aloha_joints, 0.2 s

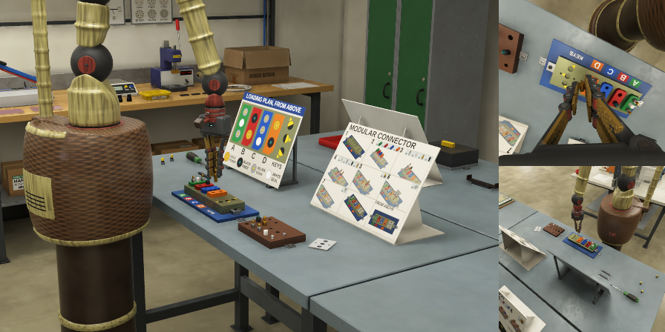R joints 48 5 48 111 -2 16 -58, 285 -285 135, -1 -1 -100, -20 98 -1, 12. Torso joints 413. Base. Camera -1178 -1857 725, 69 67 -26, 70 -72 0
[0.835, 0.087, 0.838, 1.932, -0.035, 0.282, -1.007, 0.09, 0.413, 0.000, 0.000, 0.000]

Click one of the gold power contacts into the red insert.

[0.709, 0.041, 0.846, 1.994, 0.009, 0.263, -0.923, 0.05, 0.413, 0.000, 0.000, 0.000]
